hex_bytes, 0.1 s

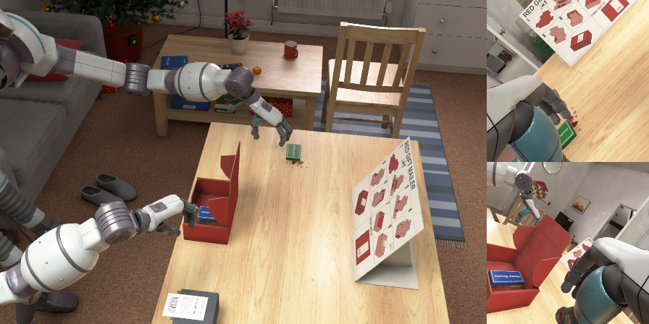R -154 1169 1103, 34 91 25, 71 -42 56, 24, tips 22 36 153, 30 80 154, 6 81 154. L 119 1276 1653, 5 99 12, -95 1 32, 79, tips 21 -8 153, 30 -107 155, 5 -108 154. Base. Camera 2161, 1 64 76, 100 -2 0

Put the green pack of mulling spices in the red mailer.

800800800800800800CB680080080080080080080080080075A6FC8327F280175C564800800800800800800800800800800800800
